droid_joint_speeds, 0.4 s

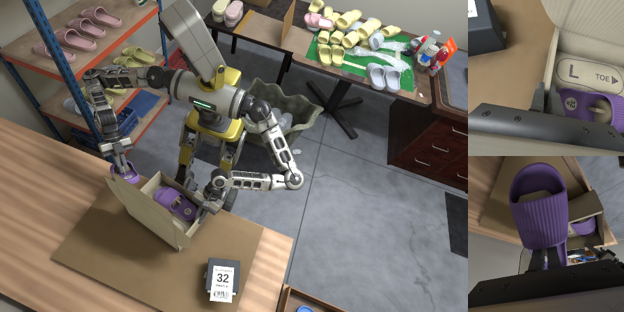R joints 36 72 -35 131 75 -61 -5, 415 -205 966, 47 44 -77, -80 59 -15, 7. L joints 52 49 -70 123 -146 75 59, 457 141 866, 57 -14 -81, -23 -97 0, 9. Torso joints 394. Base. Camera 815 298 1912, -56 -10 -82, -34 93 11

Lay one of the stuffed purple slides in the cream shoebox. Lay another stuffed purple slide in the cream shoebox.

[0.00, 0.00, 0.00, 0.00, 0.00, 0.00, 0.00, 1.00, 0.02, -0.16, 0.02, -0.13, -0.08, 0.16, 0.16, 1.00, 0.000, 0.000, 0.000, 0.000]
